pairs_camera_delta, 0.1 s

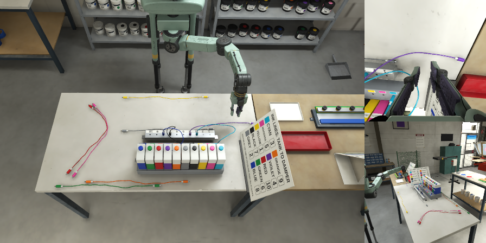R 316 -53 1566, -2 67 74, 99 -8 10, 24. Base. Camera 1434, 3 -51 -86

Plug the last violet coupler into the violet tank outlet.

position x=+44 y=+1 z=-1 rotation rx=+0.6 ry=-17.7 rz=-20.4 | base forward=+0 left=+0 turn_left=+0.0
